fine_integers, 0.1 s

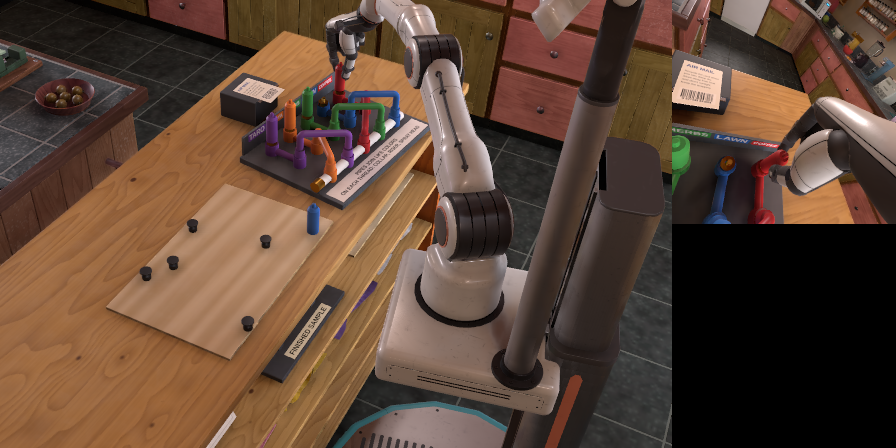R 469 -755 120, 0 0 -100, 71 -71 0, 10, tips 23 43 177, 23 87 179, 9 63 99, -14 59 88, -31 57 79. Base. Camera 83 1125 1234, 15 -74 -65, -97 -23 5
46920,-75536,11989,28991,12043,-60,1040,2254,4342,17695,2274,8722,17891,895,6303,9852,-1362,5912,8777,-3075,5738,7880,0,0,0

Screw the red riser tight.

46974,-75466,11999,29007,12041,-64,1426,2454,3942,17595,2074,9122,17790,893,6297,9779,-1366,5917,8799,-3043,5738,7877,1,6,5
